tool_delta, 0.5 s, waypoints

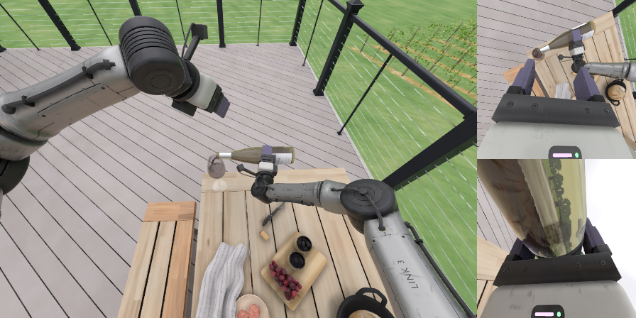R 116 605 456, 13 0 99, 2 -100 0, 75. L -68 261 349, 31 81 51, 86 0 -52, 68. Base. Head 4 54. Camera 1640, 0 81 58, 100 0 0

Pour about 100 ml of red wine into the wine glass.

R500504501499500498490 L501500500 B500500500 E499500
